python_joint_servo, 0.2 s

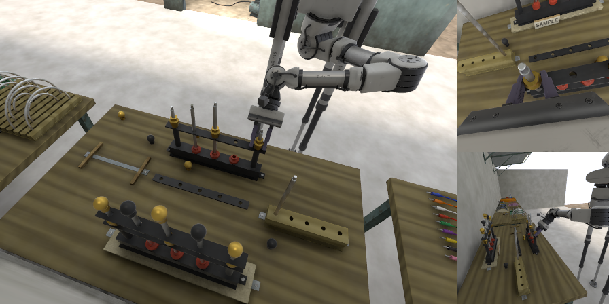R joints -50 102 94 137 131 80 -96, 711 -99 991, 71 1 -70, 2 -100 0, 32. Torso joints 663. Base. Camera 1213 -74 1556, -61 -15 -78, -31 95 5
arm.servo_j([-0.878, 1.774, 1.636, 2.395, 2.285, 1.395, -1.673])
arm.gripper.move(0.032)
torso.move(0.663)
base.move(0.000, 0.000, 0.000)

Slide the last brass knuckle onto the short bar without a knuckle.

arm.servo_j([-0.878, 1.772, 1.640, 2.395, 2.290, 1.396, -1.675])
arm.gripper.move(0.053)
